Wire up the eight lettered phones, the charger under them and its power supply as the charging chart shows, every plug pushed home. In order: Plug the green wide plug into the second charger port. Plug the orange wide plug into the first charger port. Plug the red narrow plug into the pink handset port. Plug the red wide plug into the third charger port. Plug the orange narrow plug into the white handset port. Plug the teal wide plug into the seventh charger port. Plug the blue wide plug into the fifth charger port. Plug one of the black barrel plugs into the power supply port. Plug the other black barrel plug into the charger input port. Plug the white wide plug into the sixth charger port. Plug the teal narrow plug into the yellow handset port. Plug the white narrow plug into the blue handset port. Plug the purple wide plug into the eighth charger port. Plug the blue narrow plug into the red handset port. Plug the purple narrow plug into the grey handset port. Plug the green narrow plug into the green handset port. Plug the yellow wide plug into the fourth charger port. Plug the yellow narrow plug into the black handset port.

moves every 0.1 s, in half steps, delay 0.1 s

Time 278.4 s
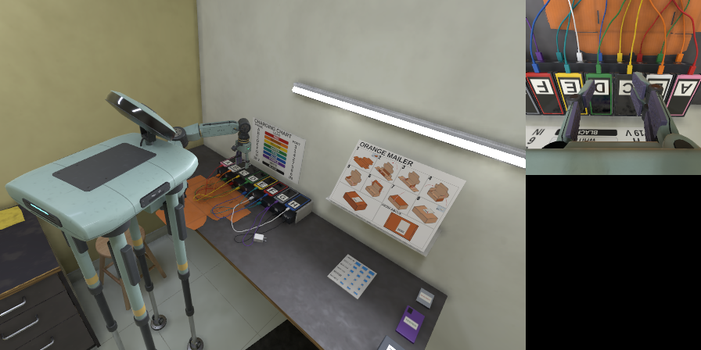C533 R488707600500600500428500569060e402660574

R510494497
R504496499
R503498499
hold
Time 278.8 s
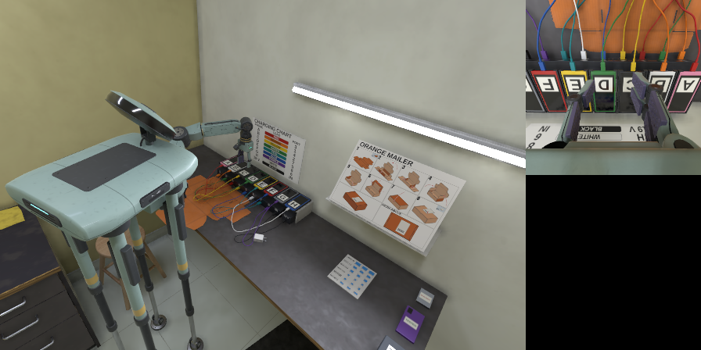C533 R489706599500600500428500570060e404660574

hold
hold
hold
hold
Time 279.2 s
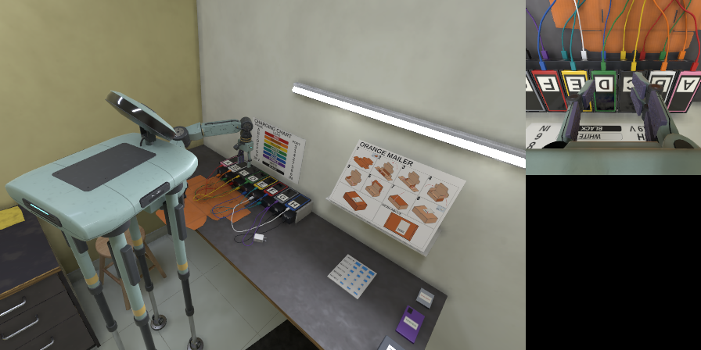C533 R490706599500600500428500570059e404660574

hold
hold
hold
hold
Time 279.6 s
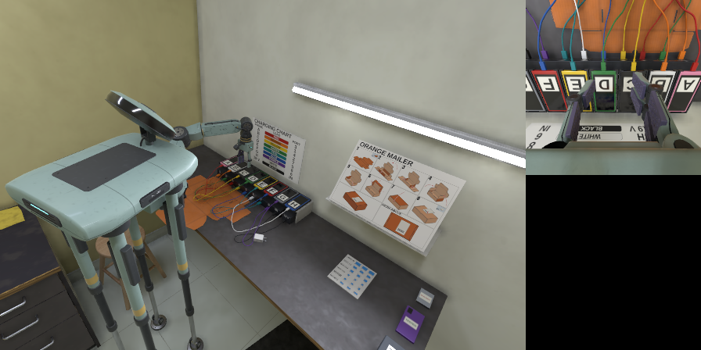C533 R490706599500600500428500570059e404660574

hold
hold
hold
hold
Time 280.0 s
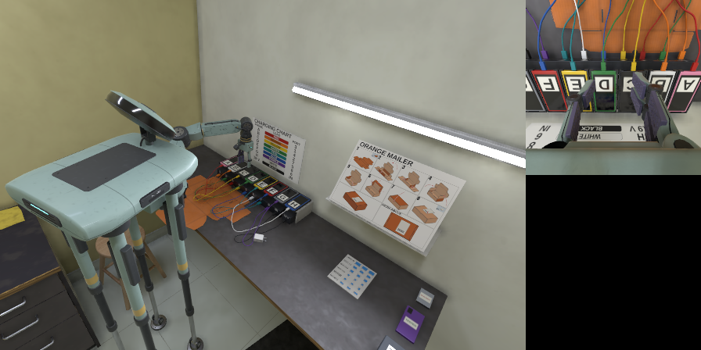C533 R490706599500600500428500570059e404660574

done
